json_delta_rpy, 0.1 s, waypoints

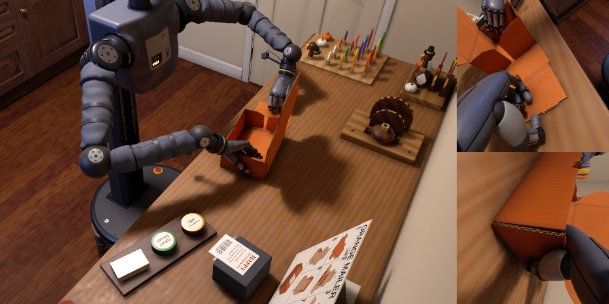R 557 -120 30, 71 -3 -70, -2 100 -6, 7, tips 15 44 124, 21 67 124, 4 65 125, -13 65 122, -27 88 109. L 462 268 -3, 1 -8 -100, -16 98 -8, 12, tips 18 -27 106, 18 -65 107, 6 -44 75, -10 -40 66, -21 -39 59. Base. Camera 999 -1115 1118, -34 65 -68, 86 51 6

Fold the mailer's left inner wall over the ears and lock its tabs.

{"right": {"position": {"x": 1.1, "y": -2.5, "z": -8.7}, "rotation": {"roll": 0.1, "pitch": -1.3, "yaw": 0.1}, "grip": 0.00, "thumb": {"thumb_x": 1.3, "thumb_y": 13.3, "thumb_z": -5.2}, "index": {"index_x": 0.0, "index_y": -0.9, "index_z": 0.0}, "middle": {"middle_x": 0.1, "middle_y": -3.4, "middle_z": -1.0}, "ring": {"ring_x": 0.3, "ring_y": -1.4, "ring_z": 0.0}, "little": {"little_x": 0.0, "little_y": 1.5, "little_z": -0.8}}, "left": {"position": {"x": 2.3, "y": -8.9, "z": -1.6}, "rotation": {"roll": 0.0, "pitch": 0.1, "yaw": -1.1}, "thumb": {"thumb_x": -0.9, "thumb_y": 0.6, "thumb_z": -0.9}, "index": {"index_x": -0.2, "index_y": -0.7, "index_z": 0.6}, "middle": {"middle_x": 0.0, "middle_y": -0.1, "middle_z": -0.4}, "ring": {"ring_x": -0.1, "ring_y": -0.9, "ring_z": -0.8}, "little": {"little_x": 0.3, "little_y": 0.0, "little_z": 0.1}}, "base": {"forward": -0.1, "left": 0.0, "turn_left": 0.0}}
